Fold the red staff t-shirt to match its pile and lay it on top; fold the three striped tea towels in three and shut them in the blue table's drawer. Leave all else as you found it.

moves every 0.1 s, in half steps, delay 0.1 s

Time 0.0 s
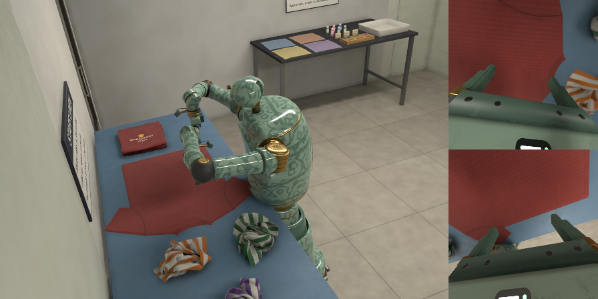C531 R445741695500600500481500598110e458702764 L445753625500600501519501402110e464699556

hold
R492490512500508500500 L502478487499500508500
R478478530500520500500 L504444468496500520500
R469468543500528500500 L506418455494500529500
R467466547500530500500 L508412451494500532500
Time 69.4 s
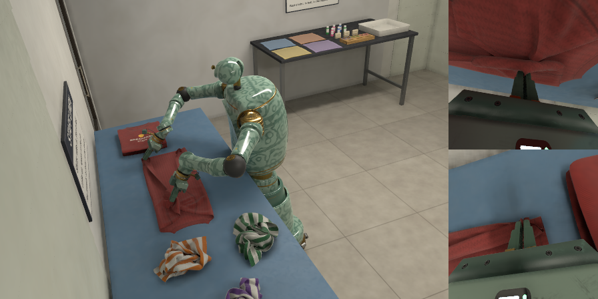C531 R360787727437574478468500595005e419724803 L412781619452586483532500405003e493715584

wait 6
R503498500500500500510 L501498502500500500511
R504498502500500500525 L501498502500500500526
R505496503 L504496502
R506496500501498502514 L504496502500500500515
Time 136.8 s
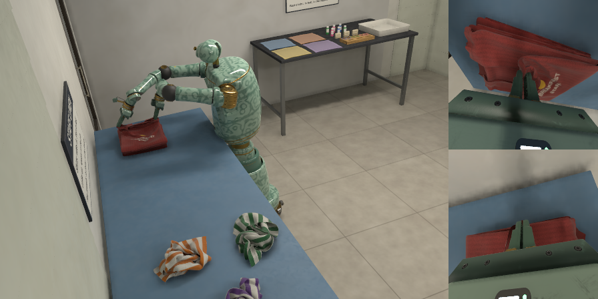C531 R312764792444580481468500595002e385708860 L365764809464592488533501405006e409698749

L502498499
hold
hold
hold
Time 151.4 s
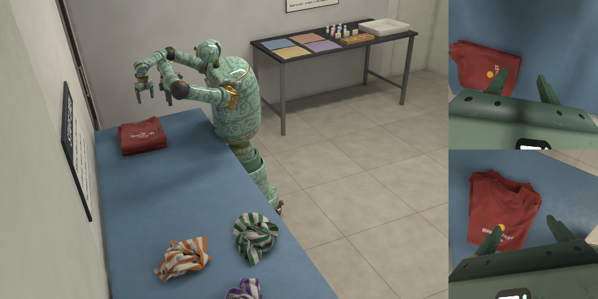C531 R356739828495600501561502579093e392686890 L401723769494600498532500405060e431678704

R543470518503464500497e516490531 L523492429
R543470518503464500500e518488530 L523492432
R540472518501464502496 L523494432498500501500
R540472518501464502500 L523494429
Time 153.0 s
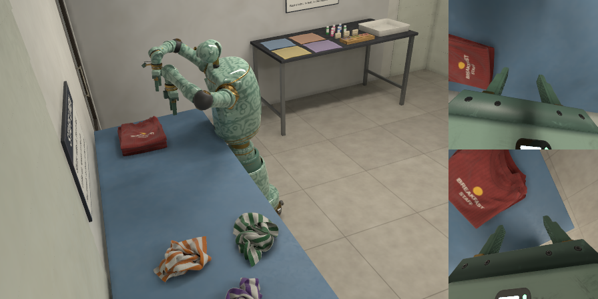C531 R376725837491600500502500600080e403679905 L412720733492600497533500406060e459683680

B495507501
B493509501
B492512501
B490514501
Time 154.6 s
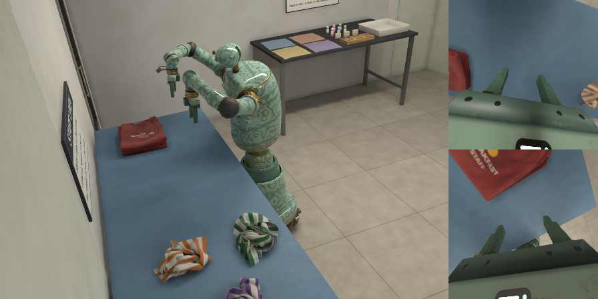C531 R405725807491600500500500600080e431679875 L443720704492600497535500406060e492683651

B473539504
B472541503
B471542503
B470543504
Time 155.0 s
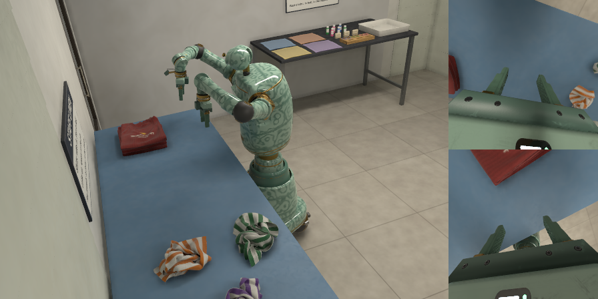C531 R419725792491600500499500600080e444679860 L458720689492600497536500407060e508683637

B469544505
B468545504
B468546504
B467547504
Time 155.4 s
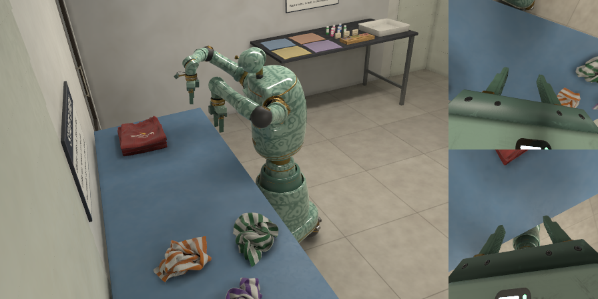C531 R436725775491600500498500600080e460679844 L476720673492600497537500407060e526683622

B467547505
B467548505
B467548505
B466549504
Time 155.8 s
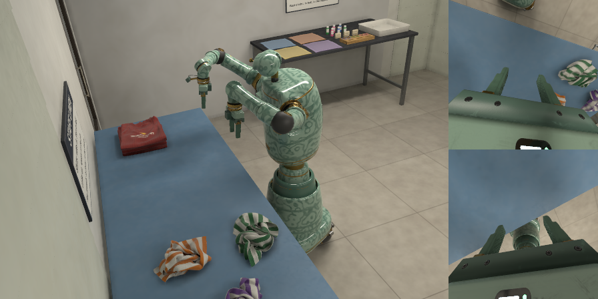C531 R454725758491600500497500600080e477679827 L496720656492600496538500408060e547683605

B466549504
B466549504
B466548505
B466548505
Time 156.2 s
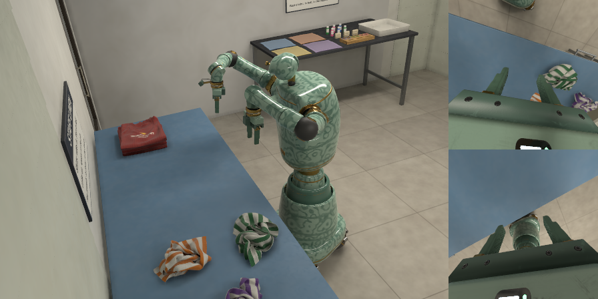C531 R473725740491600500495500600080e495679809 L516720638492600496540500408060e567683589

B466548505
B466548504
B467547504
B468547504
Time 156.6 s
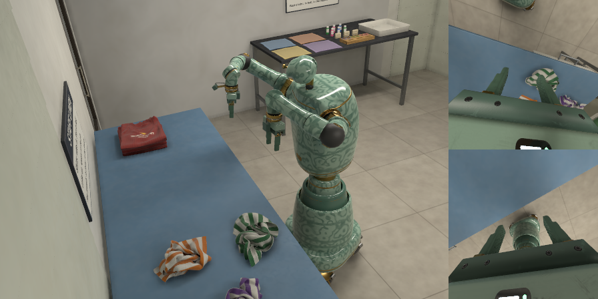C531 R492725722491600500494500600080e514679792 L537720622492600496541500409060e589683573

B468546505
B469545504
B470544504
B470543504
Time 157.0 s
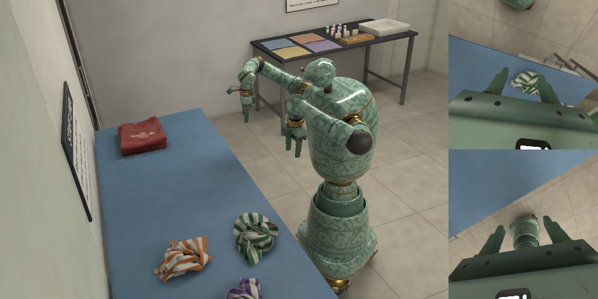C531 R511725706491600500493500600080e531679776 L556720606492600496542500409060e609683557

B471541504
B472540504
B473539504
B474538503
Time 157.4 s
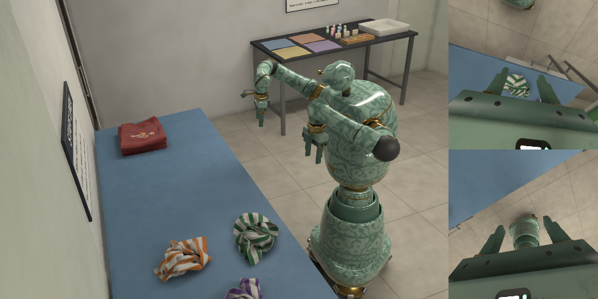C531 R527725691491600499492500600080e547679761 L574720591492600496543500410060e627683544

B475536503
B476534503
B477532503
B479530503
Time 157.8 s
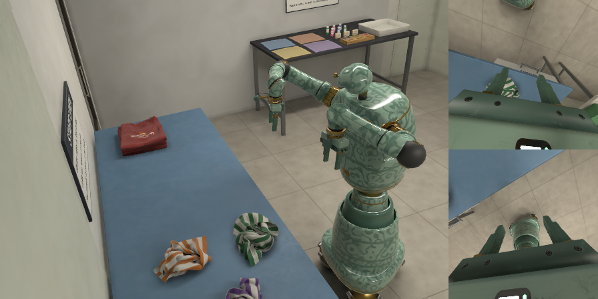C531 R544725677491600499491500600080e564679746 L592720578492600496544500410060e647683530

B480528503
B482527503
B483525502
B484523502
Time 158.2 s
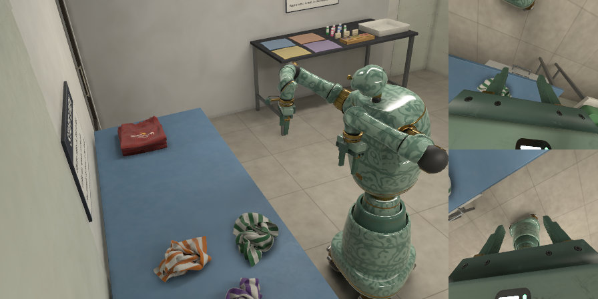C531 R554725668491600499490500599080e572679739 L603720570492600496545500411060e656683523

B486520502
B488518502
B489515501
B490513501
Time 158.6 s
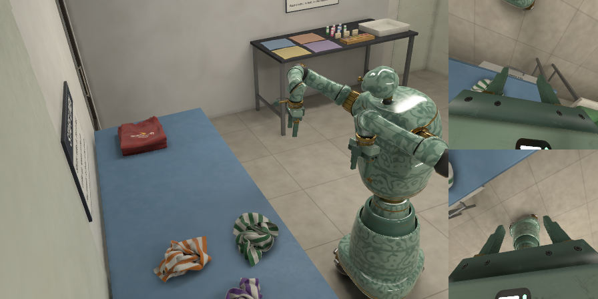C531 R563725661491600499489500599080e580679732 L612720563492600496545500411060e666683516

B492511501
B494509501
B496507501
B497504500
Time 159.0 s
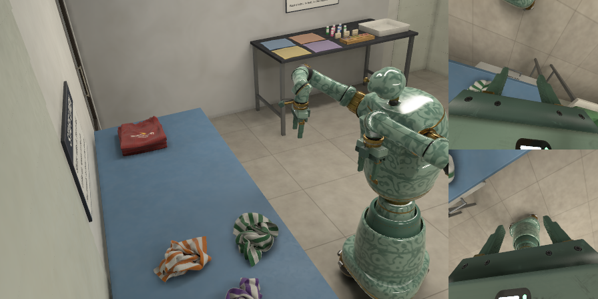C531 R568725657491600499489500599080e585679728 L617720559492600496545500411060e671683513

hold
hold
hold
hold
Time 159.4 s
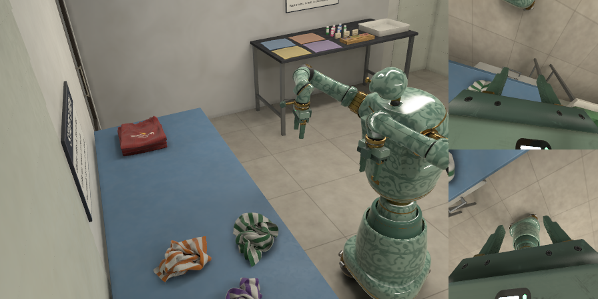C531 R568725657491600499489500599080e586679727 L618720559492600496545500411060e672683512

hold
hold
hold
hold
hold
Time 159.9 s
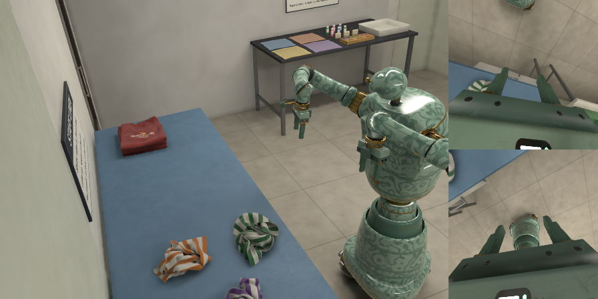C531 R568725657491600499489500599080e586679727 L618720559492600496545500411060e672683512

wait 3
L488530495509490508497
L474562488519482515496
L468576485524478519500
L468574485523476520500
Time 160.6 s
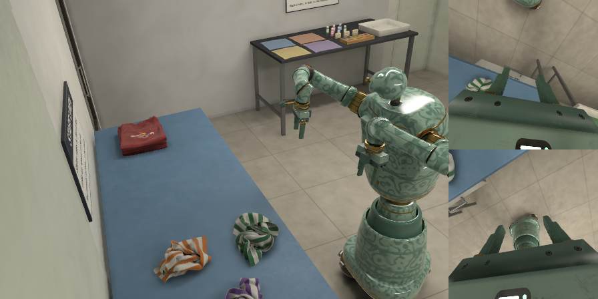C531 R568725657491600499489500599080e586679727 L615726557487599502551508414056e674689510

L467574486523476520500
L467574486523476520495
L466572485523476520500
L466572485524476521500
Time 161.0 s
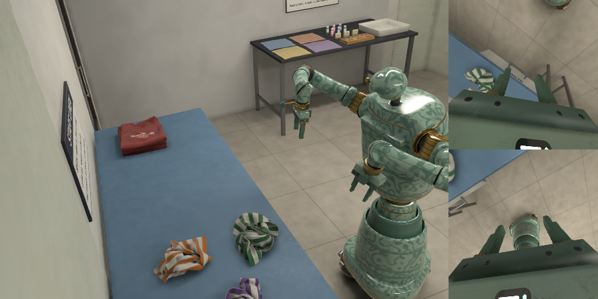C531 R568725657491600499489500599080e586679727 L608742554473595514562529427051e681702506

L467572484524476521500
L467572484523476520496
L467572484523476520500
L464572483523476520500
